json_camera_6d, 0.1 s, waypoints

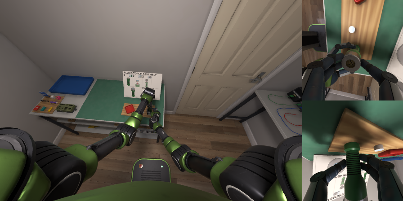R -6 93 1037, -40 -29 87, -88 39 -27, 24, tips 0 -20 144, 12 22 146, -12 21 146. L -9 44 978, -1 68 73, 11 -73 68, 36, tips 0 25 144, 12 -28 146, -12 -28 146. Camera 959, 0 -57 -82
{"right": {"position": [-0.006, 0.093, 1.037], "rotation": [0.259, 0.874, 0.412, -0.880, 0.390, -0.273], "gripper": 0.024, "thumb": [0.000, -0.020, 0.144], "index": [0.012, 0.022, 0.146], "middle": [-0.012, 0.021, 0.146]}, "left": {"position": [-0.009, 0.044, 0.978], "rotation": [-0.994, -0.083, 0.065, 0.105, -0.726, 0.680], "gripper": 0.036, "thumb": [0.000, 0.025, 0.144], "index": [0.012, -0.028, 0.146], "middle": [-0.012, -0.028, 0.146]}}

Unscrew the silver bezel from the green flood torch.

{"right": {"position": [-0.006, 0.093, 1.037], "rotation": [0.256, 0.875, 0.412, -0.882, 0.385, -0.270], "gripper": 0.010, "thumb": [0.000, 0.005, 0.133], "index": [0.012, 0.001, 0.138], "middle": [-0.012, 0.000, 0.138]}, "left": {"position": [-0.010, 0.046, 0.979], "rotation": [-0.997, 0.060, -0.044, -0.074, -0.727, 0.682], "gripper": 0.021, "thumb": [0.000, 0.000, 0.134], "index": [0.012, -0.004, 0.139], "middle": [-0.012, -0.005, 0.139]}}
